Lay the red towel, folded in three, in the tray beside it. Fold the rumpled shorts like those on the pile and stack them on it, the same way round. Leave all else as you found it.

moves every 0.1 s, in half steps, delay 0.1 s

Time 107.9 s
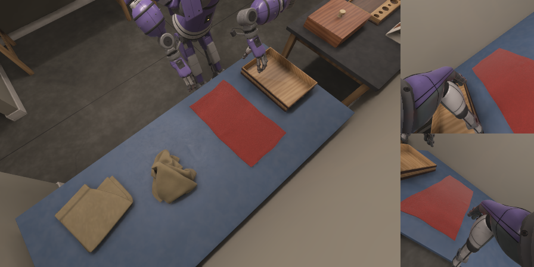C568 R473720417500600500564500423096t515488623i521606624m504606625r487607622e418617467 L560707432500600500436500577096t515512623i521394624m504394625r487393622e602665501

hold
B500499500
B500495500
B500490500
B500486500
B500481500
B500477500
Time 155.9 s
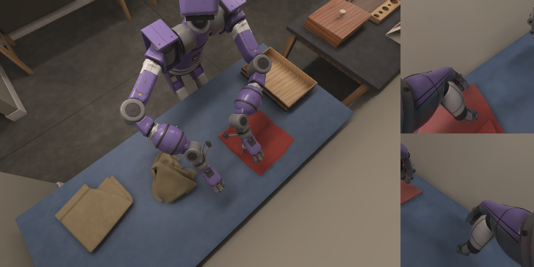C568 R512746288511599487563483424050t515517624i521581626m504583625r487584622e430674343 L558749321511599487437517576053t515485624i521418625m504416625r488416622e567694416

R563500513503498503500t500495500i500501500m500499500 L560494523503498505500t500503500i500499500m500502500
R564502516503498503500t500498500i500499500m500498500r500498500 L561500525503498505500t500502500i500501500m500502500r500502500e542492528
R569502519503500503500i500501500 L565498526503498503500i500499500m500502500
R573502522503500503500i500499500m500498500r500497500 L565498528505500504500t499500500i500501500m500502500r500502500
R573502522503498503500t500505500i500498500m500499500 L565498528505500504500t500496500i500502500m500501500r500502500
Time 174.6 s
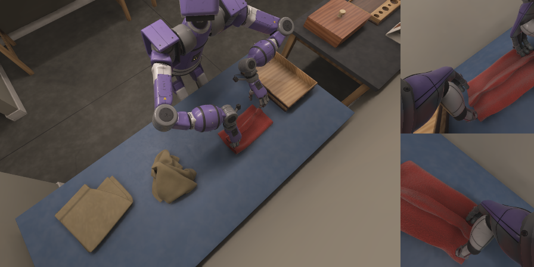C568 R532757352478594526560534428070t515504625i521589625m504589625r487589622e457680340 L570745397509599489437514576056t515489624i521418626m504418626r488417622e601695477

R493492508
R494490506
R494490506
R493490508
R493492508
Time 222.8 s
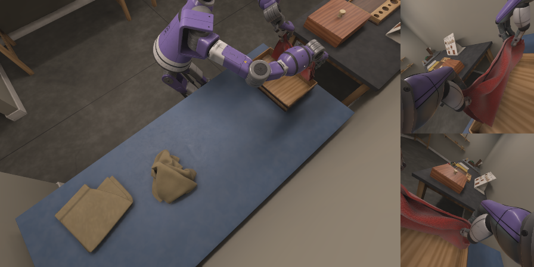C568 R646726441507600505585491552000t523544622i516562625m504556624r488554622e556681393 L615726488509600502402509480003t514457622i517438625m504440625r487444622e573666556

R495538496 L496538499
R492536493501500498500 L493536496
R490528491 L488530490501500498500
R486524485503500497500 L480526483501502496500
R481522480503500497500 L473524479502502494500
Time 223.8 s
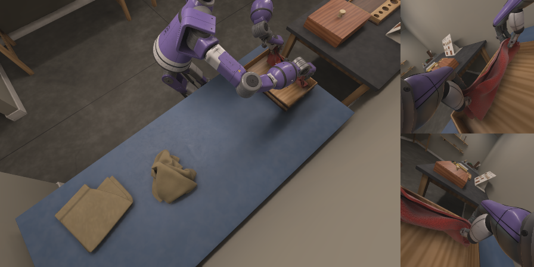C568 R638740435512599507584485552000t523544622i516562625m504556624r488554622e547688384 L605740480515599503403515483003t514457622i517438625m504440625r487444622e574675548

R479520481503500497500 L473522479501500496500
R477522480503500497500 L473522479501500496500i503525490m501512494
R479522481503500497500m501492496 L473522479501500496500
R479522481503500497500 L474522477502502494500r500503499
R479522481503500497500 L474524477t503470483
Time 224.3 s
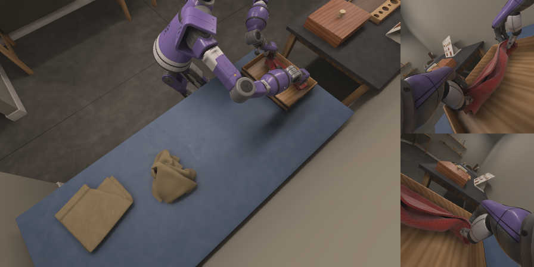C568 R632746430516598510584481551000t523544622i516562625m504556624r488554622e540691379 L598746474519598503403519483003t518457622i525439626m505440626r487443622e575680541

R479524481503500497500 L475524480501500496500m500513494
R481524481501500496500 L477524480
R480526483501500496500 L477526480499500496500
R478528483 L476528482
R480528483503500499500 L477528480501500498500e496518472
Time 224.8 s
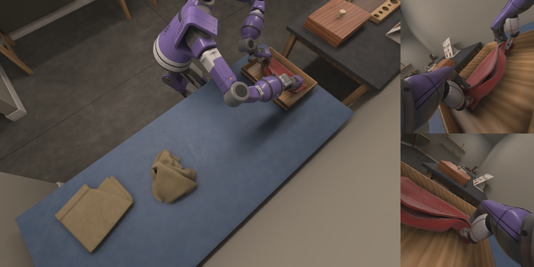C568 R626753425519597511583478551000t523544622i516562625m504556624r488554622e532693374 L591753469522597504404523484003t518457622i525439626m505440626r487444622e574688532

R482526484 L478526483501500498500
R484524485501500498500 L482522484
R489518488 L486518490501500498500
R492512493 L492514493
R495508496 L495508496
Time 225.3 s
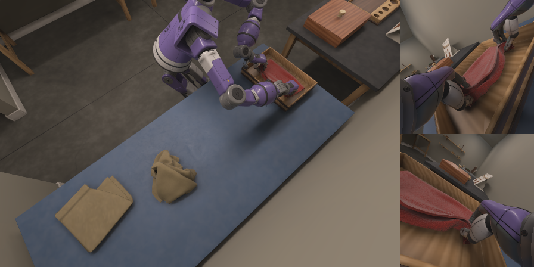C568 R622759421520597512583476551000t523544622i516562625m504557624r488554622e529695373 L587759465524597504404524484003t518457622i525439626m505440626r487444622e572692526

R499504497 L497504497
L498502499
hold
hold
Rt496524488i504478492m500493497 Lt501475488i495520492m500511495
R501500498499502502500t496521490i504480493m500494498 L500500500499500504500t500479490i495518493m500510496
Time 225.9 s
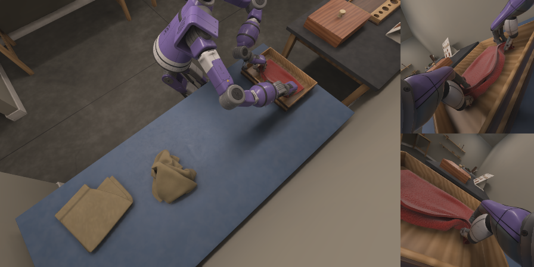C568 R621760421520597512583476551001t523544622i516562626m504557624r488554622e529695373 L586759465524597504404524484003t518457622i525438626m505440626r487444622e572693526

R501500498499502504500t495515493i503483494m500496498r500501500 L500500500498500506500t499485494i496515495m499508497r500501499
R500500500496500505500t492501500i502492498m500500499r500504500 L500500500501500504500t498499499i497507497m499503498r500497499
Rt491490502i503498499m500504500r500507500 L500500500501500504500t498509502i498501499m500499499r500494500
R500500500499500504500t490490502m500503501 L500500500499500504500t498509502i499502499
R500502500498500506500t491489500i502501499m500506501r500506500 L498500499499500504500t498511502i500498500m500496500r501494500
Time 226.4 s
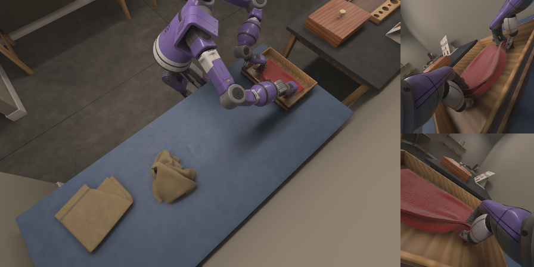C568 R621759421517598510584480551012t517534624i521562625m504560625r488560622e530694373 L586759465519598503403520484012t516465624i521438625m504439625r487439622e572693527

R500502500496500505500t494493500i501501500m500504501r500503500 L498502499498500506500t499508500i500499500m500497500r500497500
R498500499497500503500t497492499i501505500m501507500r500505500 Lt499507500i500495500m500495500r500496500
R497500501497500503500t501498500r500503500 L498500499499500504500t500500499i500499500m500499500r500499500
R498500499497500503500t502498500i500507500m500508500r500505500 L498500499501500504500t500502500i500495500m500495500r500495500
R498500499499500504500t502499500i500506500m500507500r500504500 L498500499500500506500t501501500i500497500r500497500
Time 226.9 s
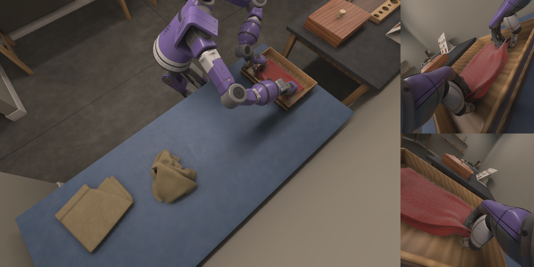C568 R621760421513599508584485551027t513526624i522567625m505569625r488567622e531694373 L585760464515599503403515484023t515473624i521434626m504434625r487434622e572693528

R498500499499500504500t501497500i499505500r500504500 Lt500504500i500495500m500495500r500495500
R500500500497500503500t501496500m500501500r500504500 L497500501499500504500t500502500i500498500m500498500r500498500
R498502499496498505500t501496500i499502500m500501500r500504500 L498500499499500504500t500505500i500495500m500496500r500495500
Rt501496500i500502500m500501500r500504500 L498500499498500506500t500502500i500498500m500498500r500498500
R499500497497500503500t500496500i500503500m500503500r500504500 L498500499498500506500t500505500i500495500m500495500r500495500
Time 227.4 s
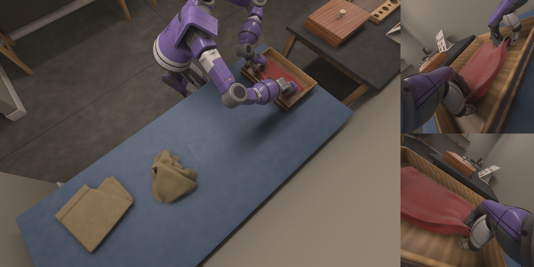C568 R620760420510599506584489552037t515521624i521573625m504574625r488574622e532693374 L585760464511599502402511484034t515478624i521429625m504429625r487428622e572692529

R499500497496500505500i500503500 L496500499499500504500t500502500i500498500m500498501r500498500
R498498499t500497500i500503500m499503500 L496500499499500504500t500504500i500496500m500496501r500496500
R498498499499500504500i500504500m499503500r500502500 L496498499t500502500i500498500m500498500r500499500e503492499
R497494497t500498500i500502500 L494494498501500504500t500503500i500497500m500496500r500497500
R497492497497500503500t500498500i500502500m500502500r500502500 L492492498r500499500
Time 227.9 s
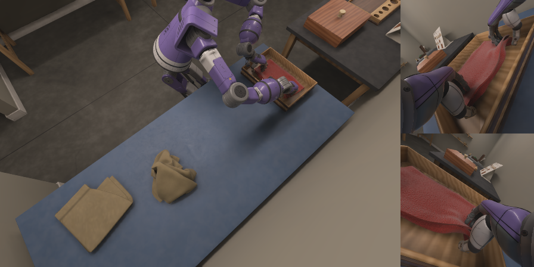C568 R620759420506600504585493552045t515517624i521577625m504577625r488577622e532693374 L583759464508600501402508483042t515481624i521425625m504425625r487424622e572692530

R497490497 L493490496499500504500t500503500i500498500m500497500r500497500
R496488499499500504500t500498500r500502500 L495488496i500498500
R497486497i500501500 L496486499499500504500t501503500i500498500r500498500
R497484497497500501500t500498500i500502500m500502500r500502500 L498484499i500498500m500499500r500498500
R496480499497502503500 L500480500499502502500i500498500m500498500
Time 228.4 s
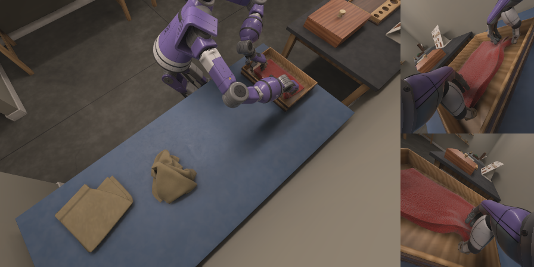C568 R618756419504600503585496552049t515515624i521579625m504579625r488579622e532691373 L582756463504600501401504483049t515485624i521421625m504421625r487421622e573691530

R496472499499504502500t500498500i500502500m500502500r500502500e502482494 L500474500499504502500t500502500i500498500m500498500r500498500
R496464499499504502500 L500464500499504502500
R496456499499504502500t500498500i500502500m500502500r500502500 L501456498501504503500t500502500i500498500m500498500r500498500
R496452499499504502500 L501452498501506503500t500502500e508468507
R496452499499504502500t500498500i500502500m500502500r500502500 L500452500499506502500t500502500i500498500m500498500r500498500e508464509
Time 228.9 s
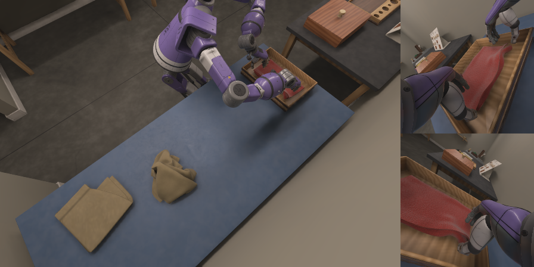C568 R617747419502600501587498550054t515512624i521582625m504582625r488582622e531687371 L582747463502600501401502487054t515488624i521419625m504418625r487418622e574686531

R496454499 L501454498499504502500t500502500
R496458499499502502500t500497500i500502500m500502500r500502500 L503458499499504502500t500502500i500498500m500498500r500498500
R498470499499504504500 L502470501499504502500
R500480500499504502500 L502480501499504502500
hold
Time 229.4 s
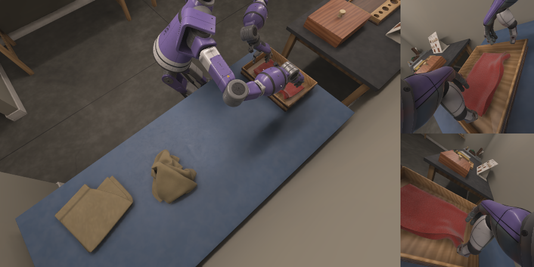C568 R616736418500600500588500547060t515509624i521584625m504584625r488584622e531683370 L582736463501600500400501491059t515490624i521416625m504416625r487416622e575679534

R500498500
hold
L500500500
R500500500r500501500 L500498500t500501500i500499500r500499500
R498496499500502500500 L501494503
R496490501500504500500t500499500i500501500m500501500r500502500 L502490507500502500500t500502500i500498500m500498500r500498500
R491480501500506500500 L505480516500504500500
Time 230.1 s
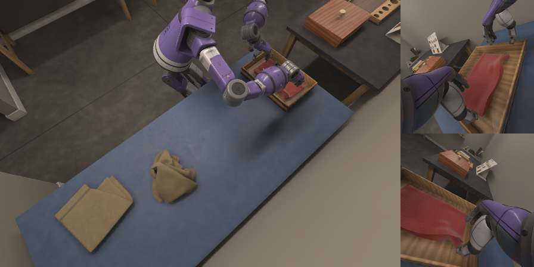C568 R616735418500600501589500546060t515509624i521584625m504584625r487585622e530682370 L582735463500600500400500492060t515491625i521415625m504416625r487415622e576678535

R489470501500506500500t500498500i500502500m500502500r500502500 L509470526500506500500t500502500i500498500m500497500r500498500
R485460502500508500500i500502500m501502500 L512462535500506500500t500502500
R482454505500512500500i500502500 L516454543502508501500t500503500i500497500m500498500r500497500
R481452507499514502500t500497500i500503500m500503500r500502500 L519452546502508501500m500498500e492462558
R481456509499514502500t500498500i500502500m500502500e495478494 L519456546500508500500t500503500i500498500m500498500r500497500e487464561
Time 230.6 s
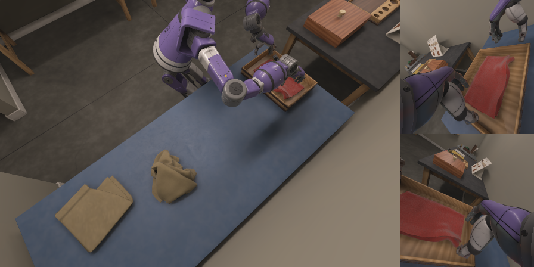C568 R612725419500600500593499538065t515507624i521587625m504587625r487587622e528678368 L586725472500600500400500498067t515494625i521412625m504412625r487412622e575670547

R482454509500514500500t500497500i500502500m500502500r500503500 L521456548500510500500e482468564
R482458511500512500500 L522458551499512502500i500498500m500498500
R483460516500512500500i500502500m500502500 L524460551499512502500
R482462517500512500500t501498500r500501500 L524460551500512500500t500501500r500499500
R482462517499512502500 L528462553500512500500
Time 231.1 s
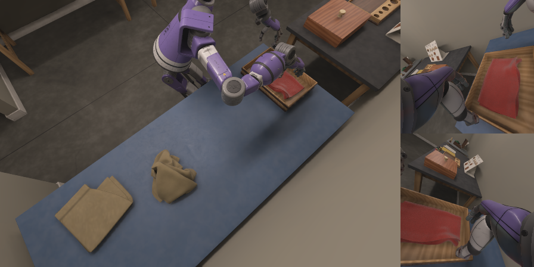C568 R607713423501600500597499526071t515504624i521590625m504590625r487590622e527674367 L592713486500600500400500509072t515496625i521410625m504410625r487409622e569664566

R480464517499512502500i500501500m500501500r500501500 L529464555500512500500t500501500m500499500
R480466519500510500500t500499500 L529466555500512500500
R481470519500510500500i500501500m500501500r500501500 L526470552500510500500t500501500i500499500r500499500e463484551
R484476518500510500500 L524476545500508500500e469488541
R487480515500508500500 L520480538500508500500
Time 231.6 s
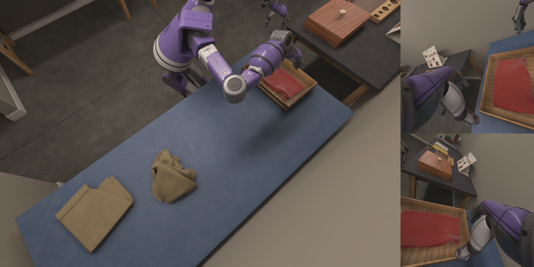C568 R602704428501600500599499515074t515502624i521591625m504591625r487592622e529671368 L599704500500600500402500520074t515498625i522409626m504409625r487408622e559660580

R491488510499504502500 L513488525
R496492507499502502500 L510492516501502498500
hold
hold
hold
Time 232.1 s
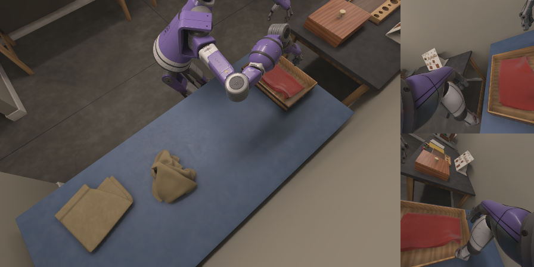C568 R600702430500600500599500512074t515502624i521591625m504591625r487592622e531671368 L602702505501600500403501523074t515498625i522409626m504409625r487408622e557661584

hold
B499498498
B498495496
R499500497 B497492494
B496490492
B494488489
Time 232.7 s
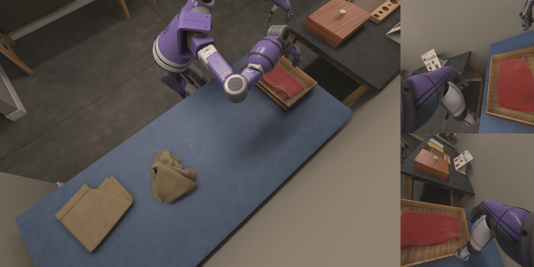C568 R599702426500600500599500511074t515502624i521591625m504591625r487592622e527671365 L602702501501600500403501524074t515498625i522409626m504409625r487408622e557661579

B493486487
B493483486
B492481484
B491479482
B489477480
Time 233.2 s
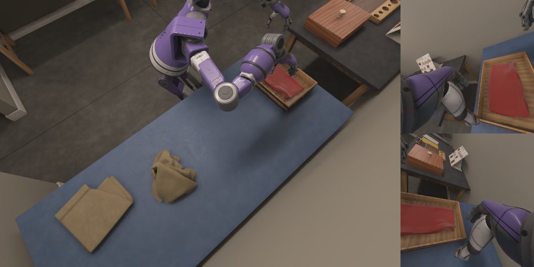C568 R591702411500600500600500505074t515502624i521591625m504591625r487592622e515671353 L598702485500600500404500529074t515498625i522409626m504409625r487408622e558661565

B489475479
B488473477
B487472475
L500500500 B486470474
B485468472
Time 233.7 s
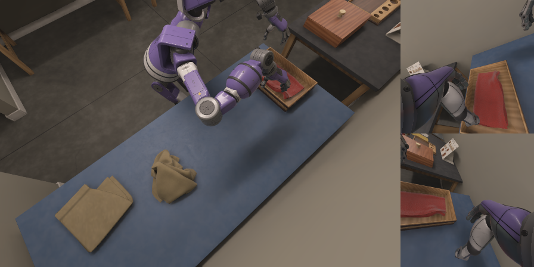C568 R578702390500600500600500498074t515502624i521591625m504591625r487592622e500671340 L591702464500600500407500537074t515498625i522409626m504409625r487408622e557661548

B485466471
B484465470
B484464469
B483464469
B483463468
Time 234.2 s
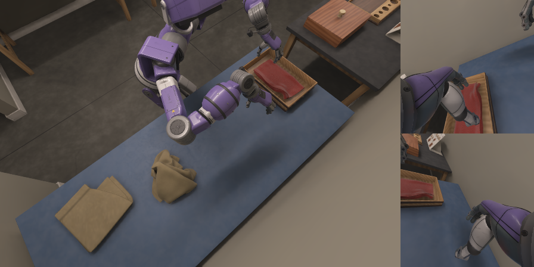C568 R556702362500600500599500487074t515502624i521591625m504591625r487592622e473671320 L577702434500600500412500547074t515498625i522409626m504409625r487408622e553661522

B483463468
B482461466
B482461466
B481460465
B481460466
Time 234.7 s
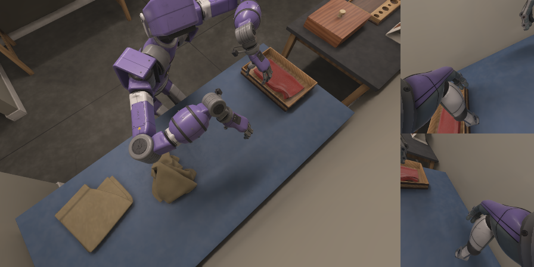C568 R525702330500600500596500473074t515502624i521591625m504591625r487592622e434671299 L556702399500600500419500559074t515498625i522409626m504409625r487408622e544661486

B482460466
B482461466
B482461466
B482461467
B482462468
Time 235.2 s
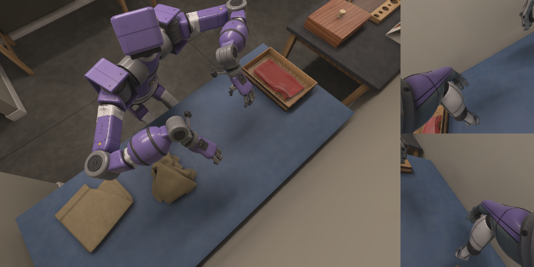C568 R493702305500600500592500461074t515502624i521591625m504591625r487592622e399671286 L532702369500600500427500569074t515498625i522409626m504409625r487408622e531661458

B483463468
B484465469
B484465470
B484466471
B485468472
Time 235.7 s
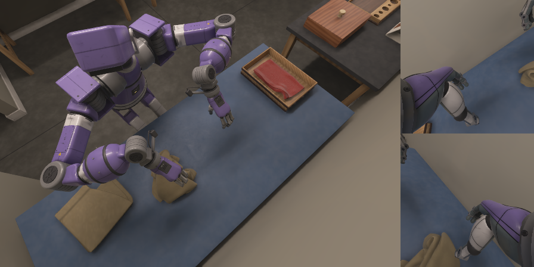C568 R461702286500600500587500450074t515502624i521591625m504591625r487592622e365671278 L507702345500600500436500577074t515498625i522409626m504409625r487408622e517661433

B486470473
B487471475
B488472477
B489474478
B489476480
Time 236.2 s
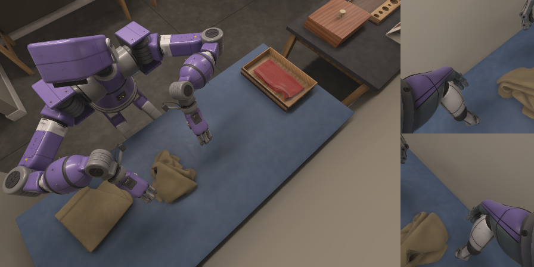C568 R432702273500600500581500442074t515502624i521591625m504591625r487592622e337671275 L485702327500600500444501583074t515498625i522409626m504409625r487408622e503661415

B490478481
B491481483
B492483484
B493485487
B495487489
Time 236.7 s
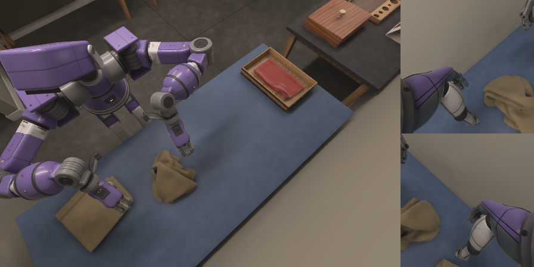C568 R413702266500600500577500437074t515502624i521591625m504591625r487592622e319671274 L468702317500600500449501586074t515498625i522409626m504409625r487408622e493661403

B496489491
B497491493
B497494495
B498497497
hold
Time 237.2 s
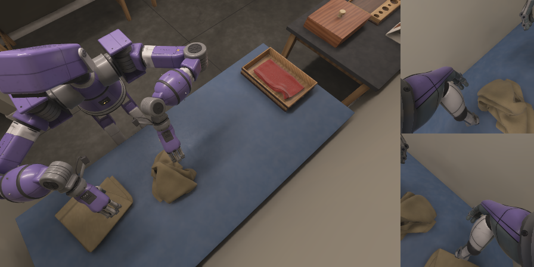C568 R404702263500600500576500435074t515502624i521591625m504591625r487592622e312671274 L461702312500600500452501587074t515498625i522409626m504409625r487408622e489661399

hold
hold
hold
hold
R501502503 L506504502500502500500
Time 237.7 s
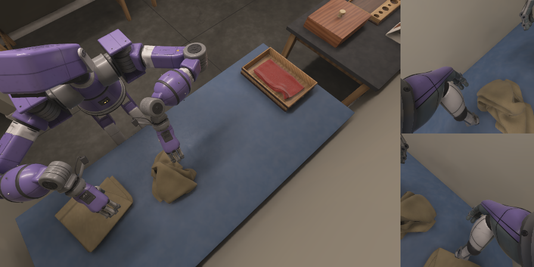C568 R404702264500600500575500434074t515502624i521591625m504591625r487592622e312671274 L461702313500600500452501588074t515498625i522409626m504409625r487408622e489661399

R505504506 L513510504500506500500t500499500i499501500m500501500r500501500
R507508511500498500500 L522520509498510499500t500495500i499503500m500502500
R509512518 L532530512498514499500t500499500i500502500
R514516523500498500500 L543540515496520499500t500496500i500503500m500502500r500503500
R518518524500496500500 L550546515496524499500t501485500i500508500m500505500r500505500
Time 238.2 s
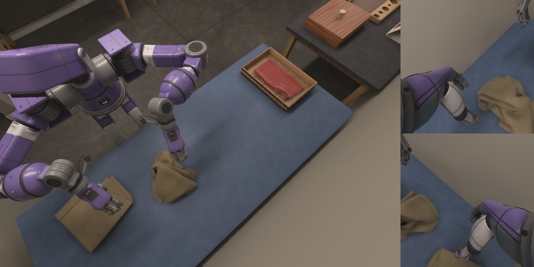C568 R406704267500600500576500435074t515502624i521591625m504591625r487592622e313671274 L467707314501600499460502592070t515495625i521411625m504410625r487409622e490664405

R518520524500496500500 L550550513496526499500t500497500i500503500m500504500r500504500
R517520526500496500500t500501500i500499500m500499500r500499500 L543550509496526499500t500491500i500506500m500505500r500504500
R516520524 L535550502496526499500t500504500i501500500m500502500
R514520521500496500500t500504500i500496500m500497500 L528552496496526499500t500501500i500501500m500502500
R514518521t500506500m500498500r500497500 L524552491498528499500r500502500
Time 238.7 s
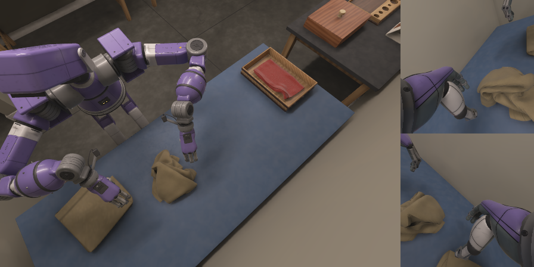C568 R410709273500600500578500437073t515503624i521590625m504591625r487591622e318674273 L478720316501600495484505599056t515487625i521417626m504416625r487415622e490671416

R514518521500496500500t500514500i500492500m500496500r500494500 L522550490497528501500i500502500m500502500r500502500e500510494
R515516519t500503500i500496500m500496500r500497500 L520550489497528501500t500496500i500503500r500502500
R513516519501496498500t500509500i500494500m500496500r500494500 L518548489496526499500t500499500i500502500m500502500r500502500
R511516518t500499500i500498500m500498500r500498500 L516546488496526499500t500496500i500503500r500502500
R512516516500498500500t500501500i500497500m500495500r500495500 L516544488498524499500t500490498i500507499m500504499r500502500
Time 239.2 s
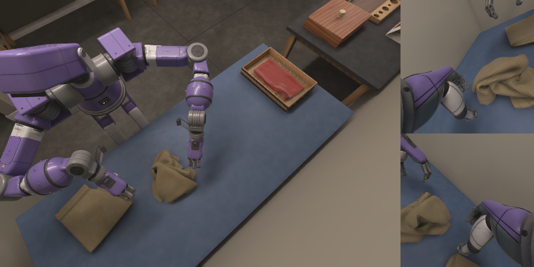C568 R414714278500600500580500440054t515514624i521582625m504585625r487584622e322676272 L484734313499600493510507599053t515487625i521420626m504418625r487418622e490675414

R510512514500498500500t500501500m500499500 L512538489498522499500t500499500i500501500m500501500
R507510511500498500500t500508499i500495500m500499500r500496500 L509532490498518499500t500503500i500498500m500501500
R504506508500498500500t500501500i500499500m500498500 L506520494498512499500
Rt500504500i500497500 L505512497500506500500
R502502501t500496500i500501500m500497500 L503506499500504500500
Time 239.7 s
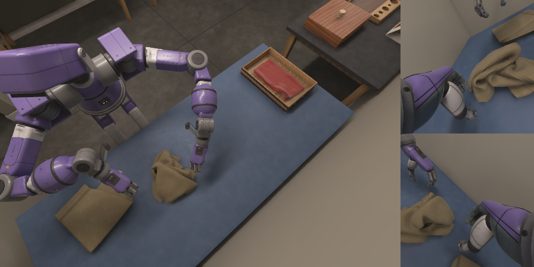C568 R416717281500600500581500442048t515517624i521578625m504582625r487580622e325678272 L486742311498600492526509596050t515485624i521421625m504420625r487419622e489680409

Rt500497500
R500500500
hold
Lt500499500r500502500
L498502499500508500500t500495500i500503500m500501500
L499504497500518500500t500498500i500502500m500502500r500502500
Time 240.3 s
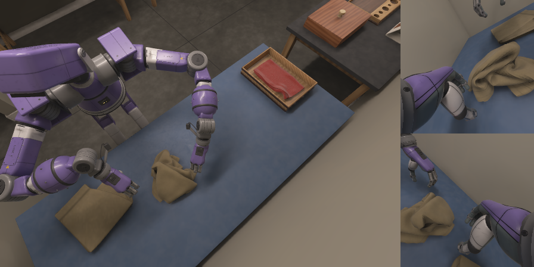C568 R417717281500600500581500442049t515515624i521579625m504580625r487580622e325678272 L487743310497600492527509596050t515485624i521421625m504421625r487420622e489681408

L497508495500524500500t500495500i500503500r500502500
L496512492500524500500t500489498i500506499m500504499r500503500
L495516490500522500500t500499500i500501500m500501500
L495518490500522500500t500495499i500504500m500503500r500502500
L495520490500524500500t500505501i500499501m500501501
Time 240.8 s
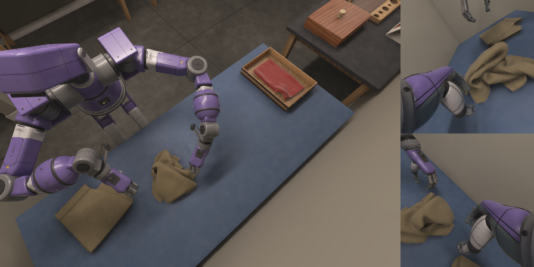C568 R417717281500600500581500442049t515515624i521579625m504580625r487580622e325678272 L485746309496600492547509588038t515478624i521426625m504424625r487424622e488686402

L495520490500524500500t500502500i500501500m500502500r500502500
L493520489500522500500e494510467
L493522489500522500500t500499500i500502500m500502500r500502500e494508467
L495520490500522500500t500496500i500502500m500501500r500506500
L495520494500520500500t500499500i500501500m500501500r500501500
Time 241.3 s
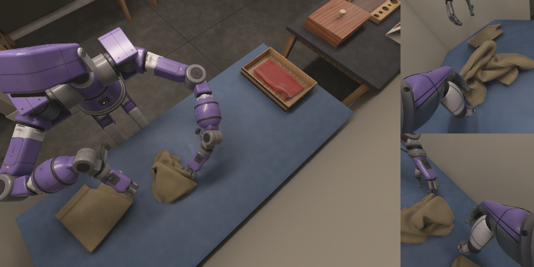C568 R417717281500600500581500442049t515515624i521579625m504580625r487580622e325679272 L483752306494600493565509575037t515479624i521427625m504427625r487426622e486689393

L497518495501514498500m500501500
L497520497
L495522496
L497524497i500499500
L497524497
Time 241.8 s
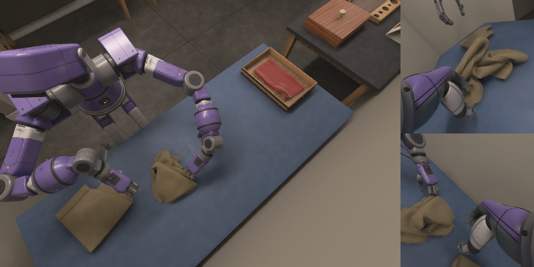C568 R417717281500600500581500442049t515515624i521579625m504580625r487580622e325679272 L483757305494600494571509570035t515478624i521428625m504428625r487427622e484692390

L497522497
L497520497
L498518499
L498512499
L499508497
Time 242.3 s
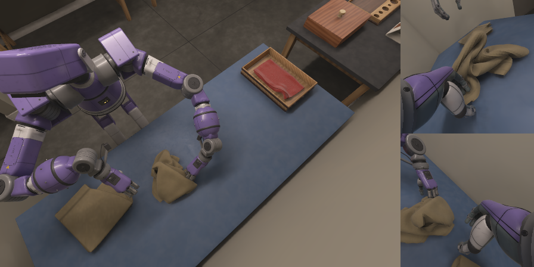C568 R417717281500600500581500442049t515515624i521579625m504580625r487580622e325679272 L482763304494600494571509570036t515478624i521427625m504428625r487427622e483695388

hold
Li500501500
Lm500499501
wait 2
L502504501499500502500m500498501
L502504501497500503500t500499500i500501500m500500501r500502500
Lt500496500i500502500m500501500r500506500
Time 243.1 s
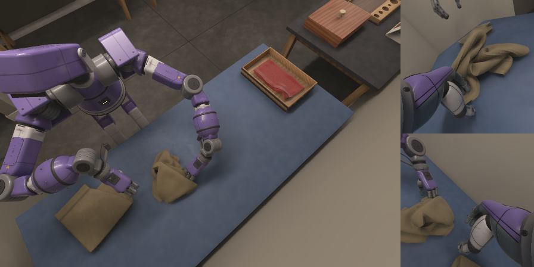C568 R416717281500600500581500442049t515515624i521579625m504580625r487580622e325679272 L482763304493600493571510570035t515478624i521428625m504428625r487427622e482696388

L501502498499500502500t501489498i500506499m500503499r500506500
Lt502479495i499512497m500506498r500505500
L500504500499500502500t502479494i499513497m500507498r500504500
L500502500t499507502i500498501m500500501r500499500
L500500500497500501500t499508503i501496502m500499501r500502500
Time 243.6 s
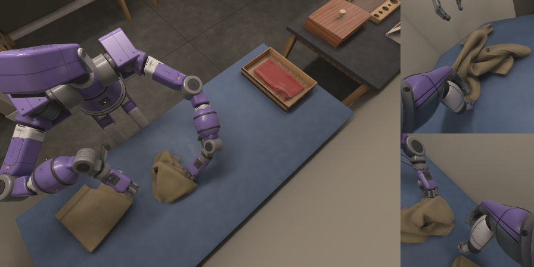C568 R417717281500600500581500442049t515515624i521579625m504580625r487580622e325679272 L482763304491599491571513569006t517458620i520440623m504435623r487435622e482697388

Lt499500500i500501500m500501500r500503500
L498502499497500501500t501484495i500509498m500505499
L498502499497500503500t502479492i500512496m500507498r500503499
L500502500t502482492i500511496m500507498r500502499
L500502500499500502500t501488495i499509497m500505499r500503500
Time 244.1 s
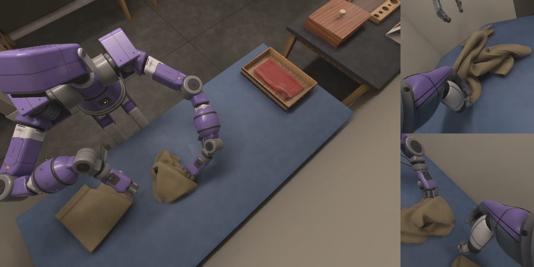C568 R417717281500600500581500442049t515515624i521579625m504580625r487580622e325679272 L481763303489599489571515569000t517454619i521442623m504438623r487437622e482697388

L498502499497500503500m500504500r500503500
L498502499496500505500i499509497r500503500
L501500498497500503500i500511497m500503500r500503500
L501500498495500503500t502493498r500503500
L500502500494500505500t500515507i501499502m500499503r501500500
